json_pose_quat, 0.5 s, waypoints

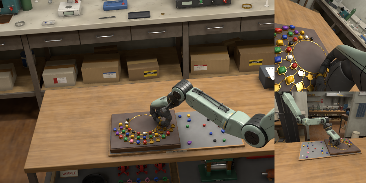R 727 307 43, 0 0 -100, 96 28 0, 0, tips 22 43 128, 25 69 131, 8 54 76, -13 52 68. Camera -637 890 1216, 78 -28 -56, -38 -92 -7
{"arm": {"position": [0.727, 0.307, 0.043], "rotation": [0.002, -0.601, -0.799, -0.001], "gripper": 0.000, "thumb": [0.022, 0.043, 0.128], "index": [0.025, 0.069, 0.131], "middle": [0.008, 0.054, 0.076], "ring": [-0.013, 0.052, 0.068]}}

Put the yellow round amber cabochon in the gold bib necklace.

{"arm": {"position": [0.727, 0.307, 0.041], "gripper": 0.001, "thumb": [0.022, 0.042, 0.128], "index": [0.025, 0.070, 0.131]}}
